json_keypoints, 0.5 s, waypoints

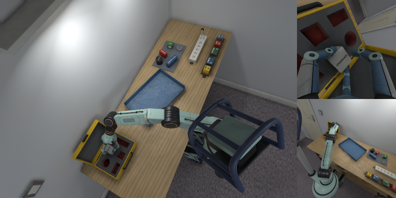R 586 423 966, 2 66 -75, 87 36 34, 50, tips 0 -37 147, 19 11 143, -34 20 147. Base. Camera 123 391 2085, 30 -33 -90, -89 -44 -14
{"arm": {"points": [584.5, 343.2, 1056.2, 556.2, 409.9, 954.4, 616.7, 435.2, 977.9], "thumb": [0.0, -37.0, 146.8], "index": [19.2, 10.7, 143.0], "middle": [-34.0, 20.0, 147.2]}, "base": [0.0, 0.0, 0.000]}

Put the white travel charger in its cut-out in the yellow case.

{"arm": {"points": [584.3, 343.2, 1044.2, 562.7, 412.7, 945.0, 609.7, 432.3, 963.3], "thumb": [0.0, -25.1, 143.8], "index": [20.0, 11.2, 143.0], "middle": [-22.3, 5.8, 142.8]}, "base": [-0.1, 0.0, 0.000]}
